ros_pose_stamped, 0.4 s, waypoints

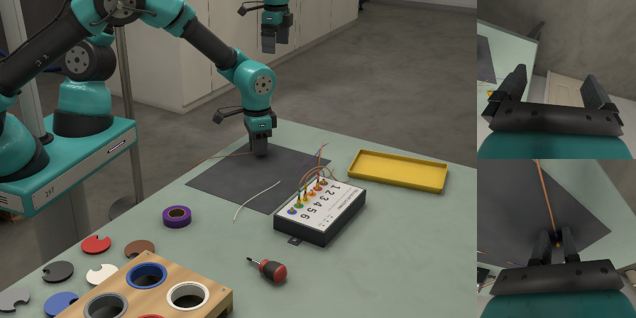R 613 136 16, 3 3 -100, -61 79 0, 22. L 534 441 201, 0 0 -100, 0 100 0, 94. Camera 1147 -1067 684, -39 79 -47, 90 43 -2
right_pose: {position: {x: 0.6130, y: 0.1364, z: 0.0159}, orientation: {x: -0.323, y: 0.946, z: 0.008, w: 0.017}}
right_gripper: {position: 0.0219}
left_pose: {position: {x: 0.5342, y: 0.4408, z: 0.2014}, orientation: {x: 0.000, y: 1.000, z: 0.000, w: 0.000}}
left_gripper: {position: 0.0940}

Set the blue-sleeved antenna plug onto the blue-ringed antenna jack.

right_pose: {position: {x: 0.6129, y: 0.1368, z: 0.0119}, orientation: {x: -0.323, y: 0.946, z: 0.008, w: 0.017}}
left_pose: {position: {x: 0.5339, y: 0.4412, z: 0.2013}, orientation: {x: 0.000, y: 1.000, z: 0.000, w: 0.000}}
